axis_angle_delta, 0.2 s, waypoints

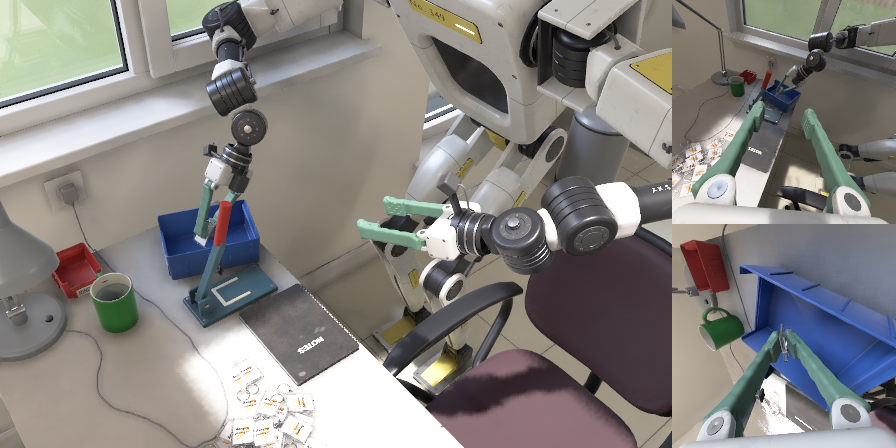R 686 -121 69, 58 9 -81, -80 -14 -59, 3. L 566 295 337, 24 -91 -34, -97 -26 0, 60. Camera 1147 889 1044, -48 -58 -66, -79 61 3

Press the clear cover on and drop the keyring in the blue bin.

right position: 0.3 0.0 -2.6; rotation: 0.33 -0.33 0.89 1.3; gripper: 0.0
left position: 0.0 -0.1 0.0
